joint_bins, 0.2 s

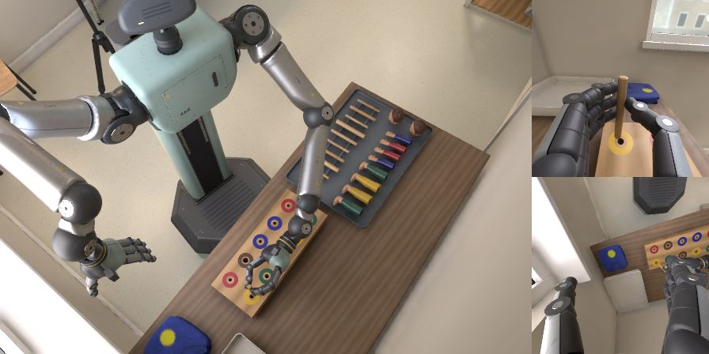R joints -5 141 11 103 -77 49 27, 431 -442 462, 0 0 -100, 0 100 0, 126, tips 0 -75 145, 23 74 147, 0 74 147, -23 74 147. L joints 49 14 -79 68 -6 25 136, 594 -210 150, 19 -98 -5, -98 -19 -2, 8, tips 0 14 144, 23 -12 146, 0 -12 146, -23 -12 146. Torso joints 770. Base. Camera 882 -292 1454, -37 24 -90, 64 76 -6

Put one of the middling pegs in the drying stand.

128 128 128 128 128 128 128 255 128 128 128 128 128 128 128 128 128 128 128 128 124 123 130 123 131 128 128 0 128 128 128 128 128 128 128 128 128 128 128 128 128 128 128 128
